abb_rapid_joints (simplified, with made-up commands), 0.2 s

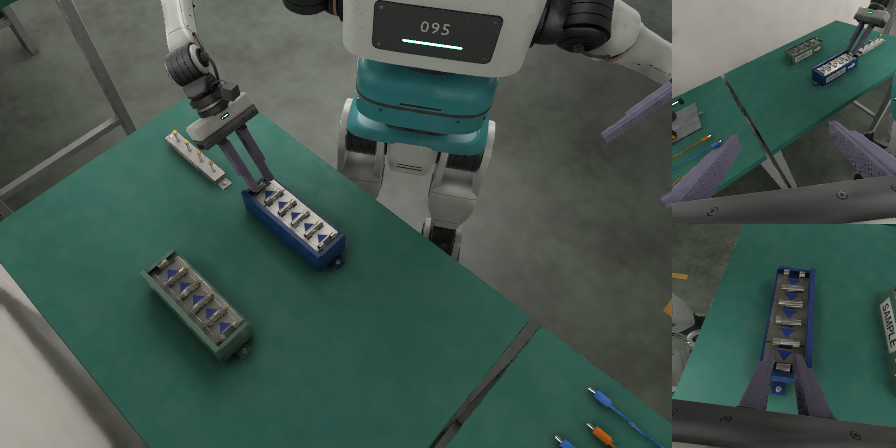R joints 92 112 -111 137 -79 48 -45, 300 -291 929, 31 52 -80, 86 -51 0, 27. L joints -24 57 73 126 123 -99 148, 298 343 1152, 45 -65 -61, -84 -53 -6, 128. Torso joints 391. Base. Camera 873 0 1790, -50 -12 -86, -22 98 -1
T_ROB_R: MoveAbsJ [91.7,112.5,-110.6,136.7,-78.5,48.4,-45.4], v10, fine, tool0;
T_ROB_R: g_MoveTo 26.7;
T_ROB_L: MoveAbsJ [-23.7,57.3,72.8,125.7,122.9,-99.1,148.0], v10, fine, tool0;
T_ROB_L: g_MoveTo 128.0;
Set_torso [390.7];
Set_base [0.0,0.0,0.0];

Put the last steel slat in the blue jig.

T_ROB_R: MoveAbsJ [92.2,110.1,-106.7,137.8,-80.2,48.8,-36.0], v150, fine, tool0;
T_ROB_L: MoveAbsJ [-23.7,57.3,72.7,125.7,122.9,-99.0,148.0], v10, fine, tool0;
Set_base [-0.2,0.0,0.0];
